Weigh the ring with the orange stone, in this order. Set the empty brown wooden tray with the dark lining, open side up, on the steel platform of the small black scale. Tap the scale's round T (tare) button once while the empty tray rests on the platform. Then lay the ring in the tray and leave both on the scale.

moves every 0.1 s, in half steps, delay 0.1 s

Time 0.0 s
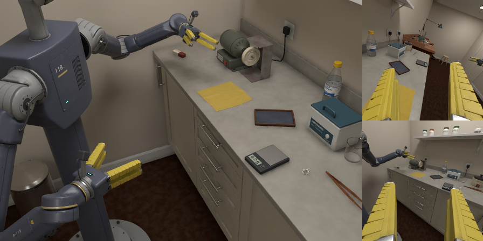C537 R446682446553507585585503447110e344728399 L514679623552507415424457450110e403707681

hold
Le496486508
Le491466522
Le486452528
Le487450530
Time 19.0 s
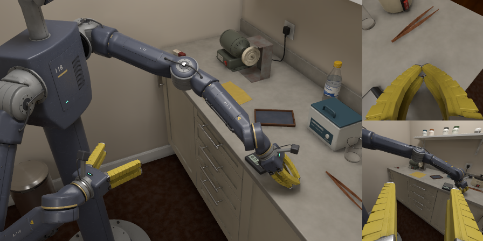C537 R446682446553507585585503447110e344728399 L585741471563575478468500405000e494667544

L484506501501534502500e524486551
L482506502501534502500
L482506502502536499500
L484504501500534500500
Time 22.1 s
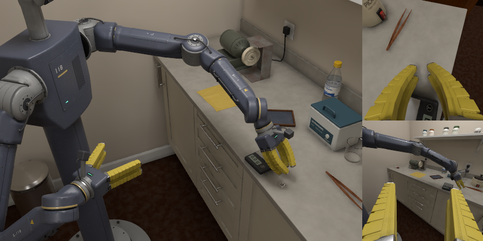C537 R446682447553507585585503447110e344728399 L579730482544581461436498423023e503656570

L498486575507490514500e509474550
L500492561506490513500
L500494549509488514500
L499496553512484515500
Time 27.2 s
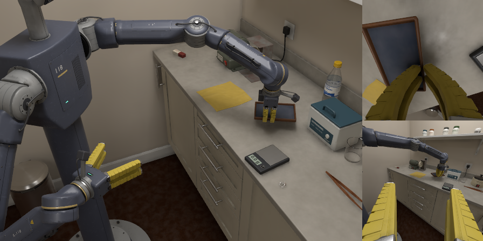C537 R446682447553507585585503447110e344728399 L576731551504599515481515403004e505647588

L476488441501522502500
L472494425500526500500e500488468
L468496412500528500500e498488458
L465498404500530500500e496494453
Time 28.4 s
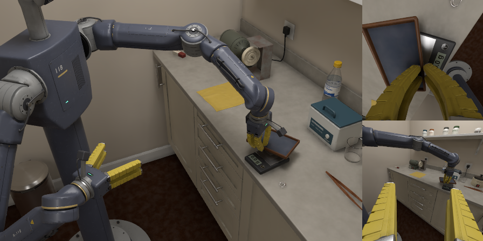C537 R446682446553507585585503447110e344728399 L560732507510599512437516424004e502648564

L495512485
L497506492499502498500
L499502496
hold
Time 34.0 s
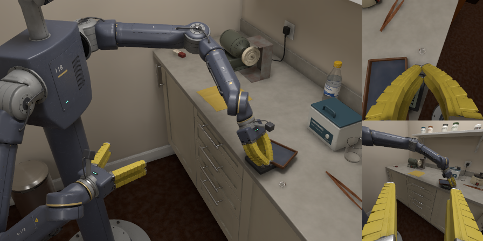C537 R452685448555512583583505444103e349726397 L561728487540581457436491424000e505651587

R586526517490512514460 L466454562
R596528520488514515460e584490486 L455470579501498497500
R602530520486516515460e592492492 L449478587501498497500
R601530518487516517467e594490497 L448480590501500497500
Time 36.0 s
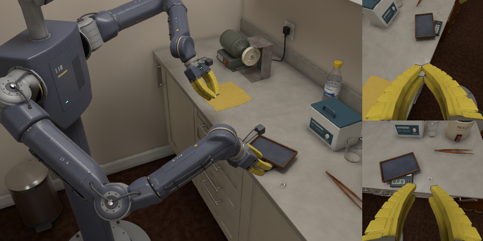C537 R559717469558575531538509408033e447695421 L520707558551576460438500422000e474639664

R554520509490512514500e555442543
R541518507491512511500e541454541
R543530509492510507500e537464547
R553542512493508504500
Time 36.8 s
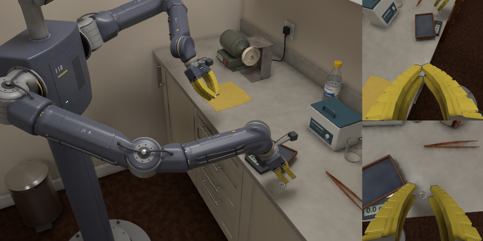C537 R579734473552585513523501403033e464681446 L520707558551576460438500422000e474639664

R507520502
hold
hold
hold
R497514497
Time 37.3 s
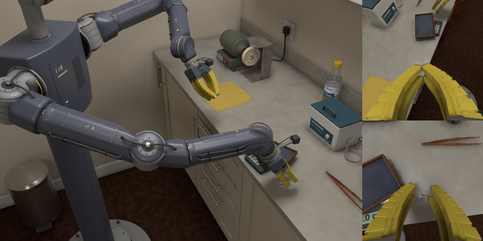C537 R580736473552585511521501402033e465681449 L520707558551576460438500422000e474639664

R494524496
R496528495
R499522498
R500520500
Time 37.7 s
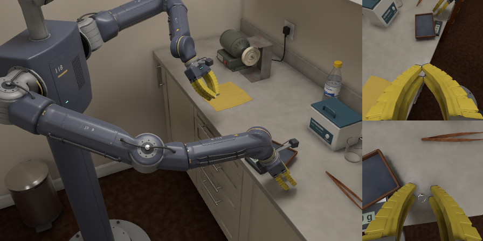C537 R579741472552585511521501402033e464683450 L520707558551576460438500422000e474639664

R500518500
R500520500
hold
hold
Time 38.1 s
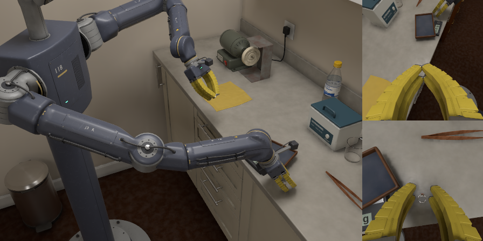C537 R579742472552585511521500402032e464683450 L520707558551576460438500422000e474639664

hold
R498518501500500500490
R498518501500500500490
R498518501500500500490
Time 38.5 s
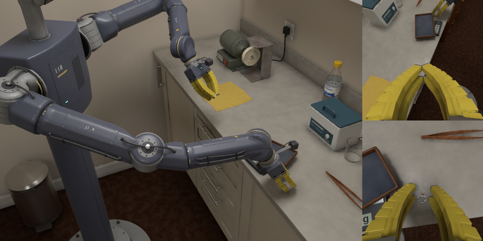C537 R579742472552585511521500402032e464683450 L520707558551576460438500422000e474639664

hold
hold
R497518499500500500490
hold
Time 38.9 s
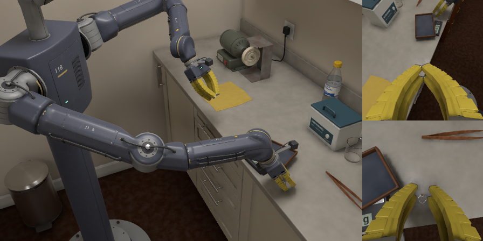C537 R579742472552585511521500402025e464683450 L520707559551576460438500422000e474639664

hold
R499518498500500500492
hold
R497516499
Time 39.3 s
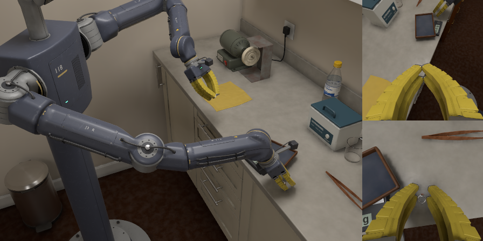C537 R579742472552584511521500402020e464683450 L520707558551576460438500422000e474639664

R497508499
R497498497
R499484498
R499472498
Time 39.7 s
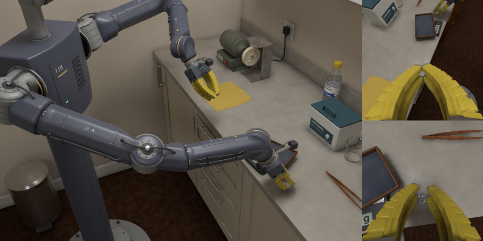C537 R579741472552585511521500402020e464683449 L520707558551576460438500422000e474639664

R501472502500500500500
R500482500
R502488499
hold
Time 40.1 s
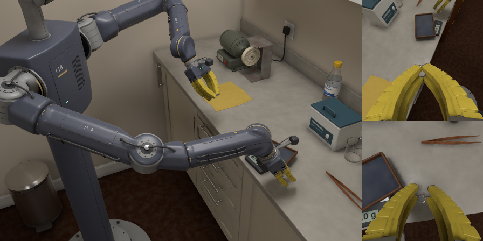C537 R579736472552585511521500402020e464681447 L520707558551576460438500422000e474639664

R500498500
hold
hold
R498488507
R497474516
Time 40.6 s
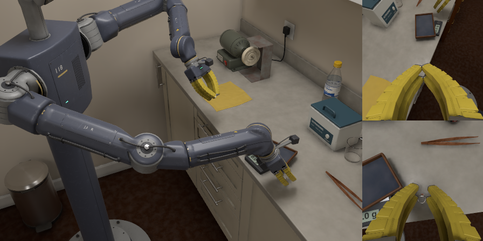C537 R579736472552585511521500402020e464681447 L520707558551576460438500422000e474639664

R495460534
R493458553e510472503
R490470577
R487486593
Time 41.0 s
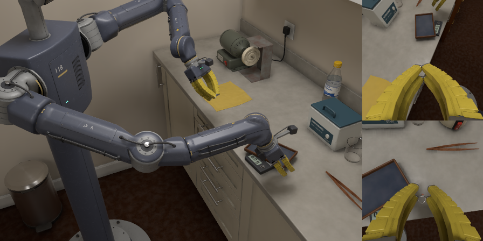C537 R578728481552585511521500402020e465676448 L520707558551576460438500422000e474639664

R485496604e512486542
R486498602e514484546
R489506584
R490516563
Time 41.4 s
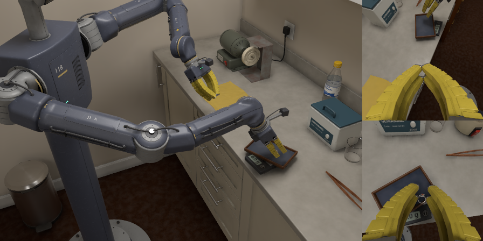C537 R575727503552585511521500402020e468675457 L520707558551576460438500422000e474639664

R492528539
R496532520e501504516
R500530506e501500510
R500520500
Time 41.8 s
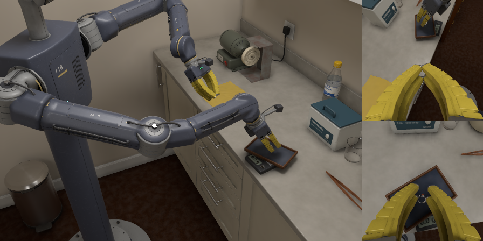C537 R573733510552585511521500402020e468676461 L520707558551576460438500422000e474639664

R498512501
hold
hold
R500500500500500500518
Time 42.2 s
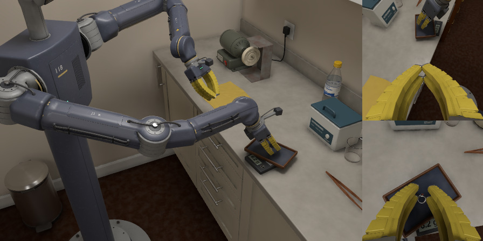C537 R573735510552585511521500402020e468677462 L520707558551576460438500422000e474639664

hold
hold
hold
hold
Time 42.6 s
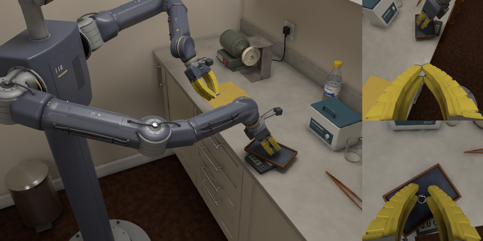C537 R573735510552585511521500402026e468677462 L520707558551576460438500422000e474639664

hold
R500496500
R500484500
R497468497
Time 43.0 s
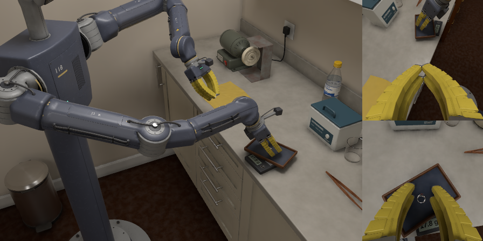C537 R573734510552585511521500402039e468676461 L520707558551576460438500422000e474639664

R486446490
R473432477
R452434464502500495500
R432444449503500490500
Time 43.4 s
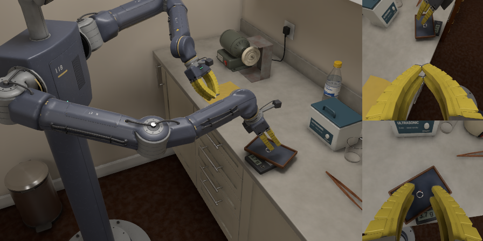C537 R569722507553584511520500402039e467670447 L520707558551576460438500422000e474639664

R422450440502500489500
R421454442503500490500
R427458447504500492500
R437462452502500493500
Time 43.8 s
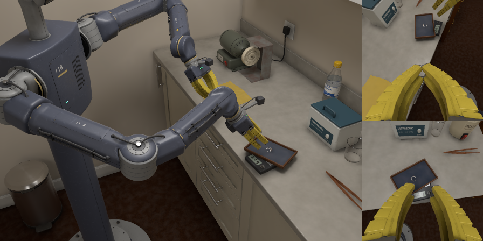C537 R553711495560579512520500402039e458668422 L520707559551576460438500422000e474639664

R452472466501500496500
R469482477501500497500
R485492488
hold
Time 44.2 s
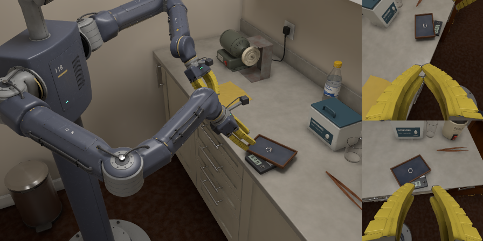C537 R544706488563576513520500402039e453667413 L520707558551576460438500422000e474639664

hold
hold
L500500500500500500538
hold
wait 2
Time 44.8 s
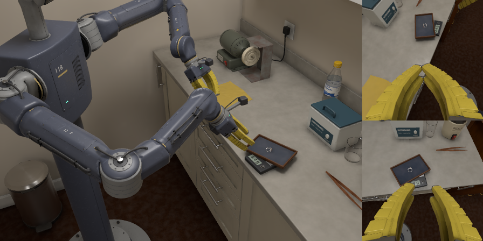C537 R543706488563577513520500402039e453667413 L520707558551576460438500422000e474639664

hold
hold
hold
hold
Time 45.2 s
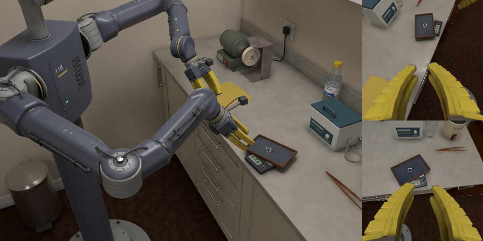C537 R543706488563577513520500402039e453667413 L520707558551576460438500422039e474639664

hold
hold
hold
hold
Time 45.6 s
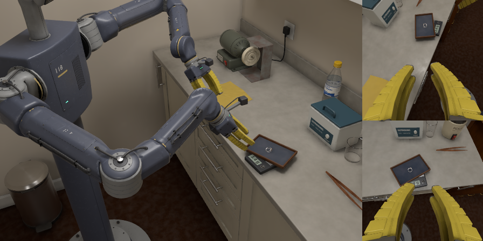C537 R543706488563577513520500402039e453667413 L520707558551576460438500422039e474639664

hold
hold
hold
hold
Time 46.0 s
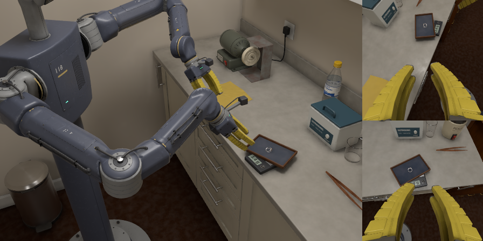C537 R543706488563577513520500402039e453667413 L520707558551576460438500422039e474639664

done
